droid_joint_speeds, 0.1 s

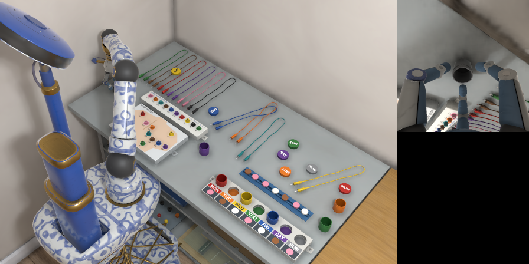R joints -33 37 30 75 -18 74 64, 393 418 42, 0 -1 -100, 100 -1 0, 55, tips 0 -35 146, 31 18 147, -31 18 147. Torso joints 345. Base. Camera -610 -967 1487, 52 45 -73, 67 -74 2

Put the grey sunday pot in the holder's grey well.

[0.00, 0.00, 0.00, 0.00, 0.00, 0.00, 0.00, 0.76, 0.000, 0.034, 0.000, -0.035, -0.016, 0.000, 0.027, -0.016, 0.000, 0.000, 0.000, 0.000, 0.00]
